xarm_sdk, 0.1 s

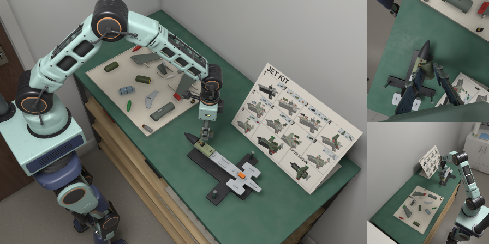R 476 -310 129, -1 1 -100, 72 70 0, 35. Base. Camera -73 -856 1203, 38 47 -80, 78 -62 0
arm.set_servo_cartesian([475.8, -310.0, 129.4, -180.0, -0.7, 134.3])
arm.set_gripper_position(217)
base.move(0.0, 0.0, 0.0)

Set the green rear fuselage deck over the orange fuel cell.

arm.set_servo_cartesian([476.1, -376.8, 131.4, -180.1, -0.2, 120.3])
arm.set_gripper_position(200)
base.move(0.0, -0.2, 0.0)
